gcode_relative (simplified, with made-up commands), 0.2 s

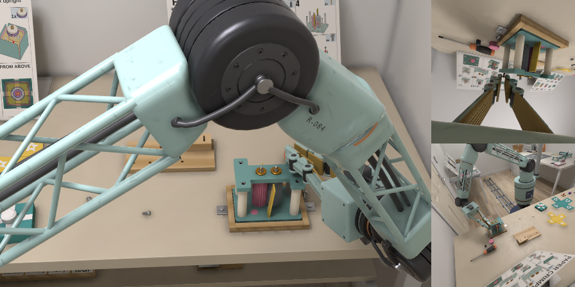R 540 -708 129, 89 38 -24, -39 92 0, 9. Base. Camera -322 -510 869, 77 -3 -63, -5 -100 0

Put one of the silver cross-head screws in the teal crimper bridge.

G91 G1 X0.1 Y0.1 Z-1.4 A0.0 B0.0 C-0.4 S0.3
